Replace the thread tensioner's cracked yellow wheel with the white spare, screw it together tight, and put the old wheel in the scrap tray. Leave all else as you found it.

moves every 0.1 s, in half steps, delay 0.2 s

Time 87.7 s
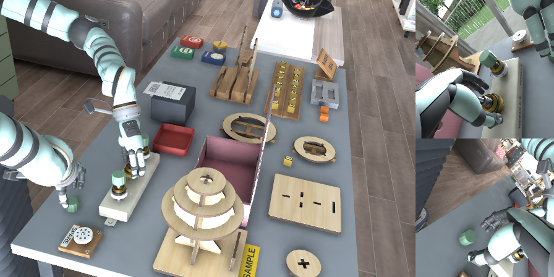C535 R437662417500600501519499598050t512509604i520571605m505572605e407562356 L465661443500600500448500585049t513492604i520430605m505430605e421616529

R532512430500534500500
R521522455498524498500
R510530479498516498500
R503520493
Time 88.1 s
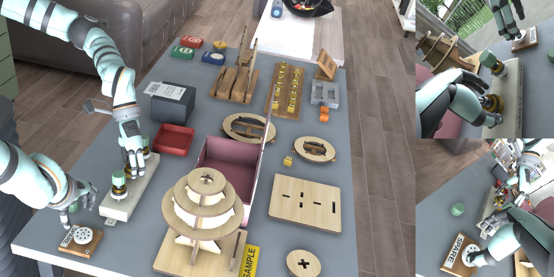C535 R445662400500600501546500589051t512508604i520571606m505571605e399563349 L465661442500600500448500585049t513492604i520430605m505430605e421616529

R500504500500502500500
hold
hold
hold
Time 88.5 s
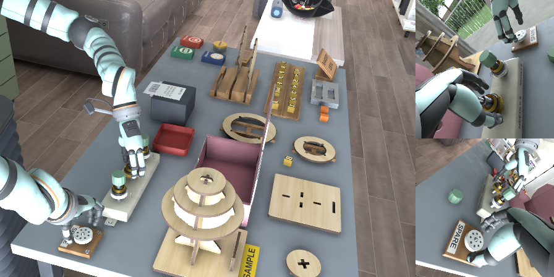C535 R447667397500600500552500585051t512508604i520571606m505571605e400566348 L465661443500600500448500585049t513492604i520430605m505430605e421616529

hold
R497496505 L497496505
L497496507
hold
R498496502
hold
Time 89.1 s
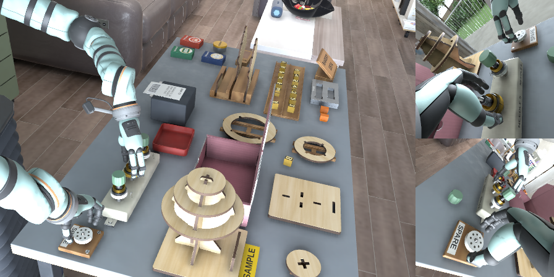C535 R447667397500600500552500585051t512508604i520571606m505571605e400566348 L465661443500600500448500585049t513492604i520430605m505430605e421616529

hold
R499506504t500502500i500501500 L498504502t500498500i500501500m500501500
R497516507t501506500i500499500m500498500 L500510502t500493500i500503500m500503500
R499516504t500503500 L500510502t500495500i500505500m500504500
R498512502t500503500i500496500m500495500 L498506502t500495500i500503500m500503500
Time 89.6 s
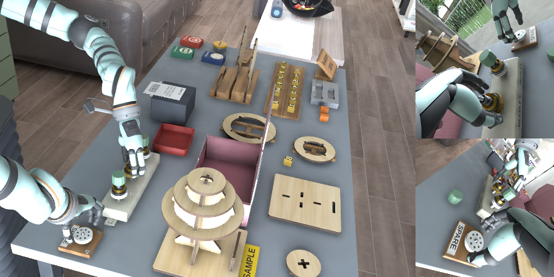C535 R447667397500600500552500585050t512508604i520571606m505571605e400567348 L465661443500600500448500585049t513492604i520430605m505430605e421616529

L498502502t500499500
Ri500496500 Lt500496500i500502500m500502500
Rt500506500i500498500m500498500 Lt500501500i500501500m500501500
Rt500501500i500498500m500498500 Lt500498500i500502500m500503500
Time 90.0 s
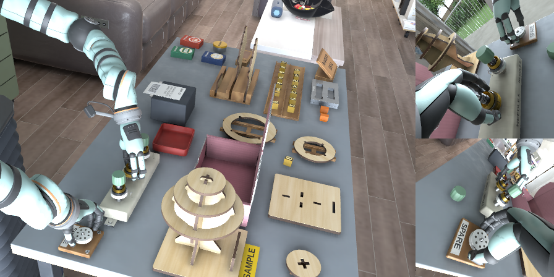C535 R447671398500600500552500585043t513512604i520568606m505567605e401570348 L466664443500600500448500585040t513486604i520433605m505433605e421617529

Rt500504500i500495500m500495500 Lt500496500i500505500m500505500
R498498500t500504500i500494500 Lm500505500
Ri500494500m500495500 Lt500501500i500505500m500505500
Rt500499500i500493500m500501500 Lt500498500i500501500m500501500
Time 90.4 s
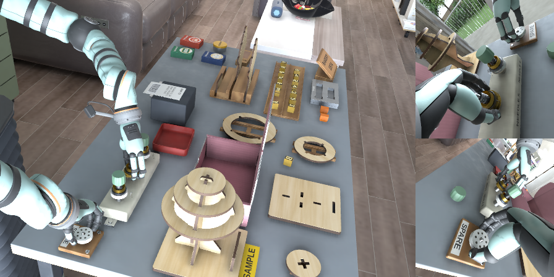C535 R447671398500600500552500585037t513515605i520565606m505564605e401570348 L466664443500600500448500585035t513485605i520436605m505437605e421617529

Rt500504499i500497499m500499499 Lt500491498i500503499m500503499
Rt501510498i499496499m500496499 Lt501484497i500505499m500504498
Rt501513498i499495499m500495499 Lt501483497i499506499m500506498
Rt501509499i499496499m500496500 L496494501t501484497i499508499m500507498
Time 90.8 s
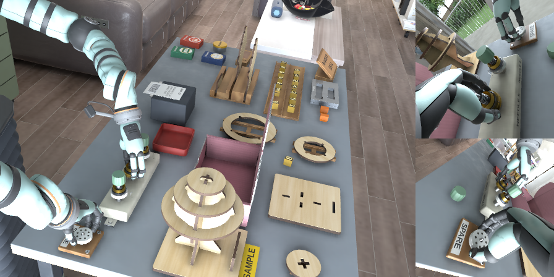C535 R447671398500600500552500585034t513515605i521560606m505563605e401570348 L466664443500600500448500585033t513484605i520438605m505439605e421617529

Rt501510498i499494498m500496499 L496482501
R498496502m500495499 L498470500
Rt501511498i499494499 L498464502
R498494502 L498464502
